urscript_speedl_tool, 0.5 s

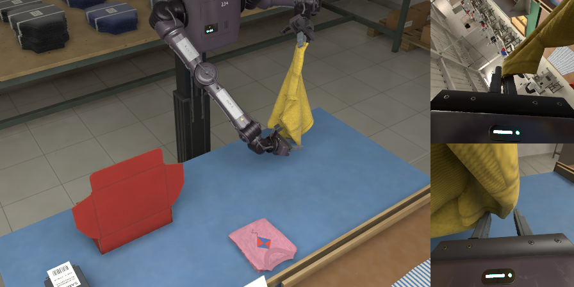R 341 1210 1616, 85 31 42, 44 0 -90, 42. L 316 754 1622, -13 24 -96, 64 76 10, 3. Base. Camera 1350, -1 60 80, 100 1 0

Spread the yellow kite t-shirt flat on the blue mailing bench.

speedl(in_tool([0.001, 0.000, 0.001, 0.00, 0.00, -0.02]), a=5) # right
rq_move(182) # right
speedl(in_tool([0.000, 0.000, 0.000, 0.00, 0.00, 0.00]), a=5) # left
rq_move(242) # left
set_base([0.000, 0.000, 0.000])
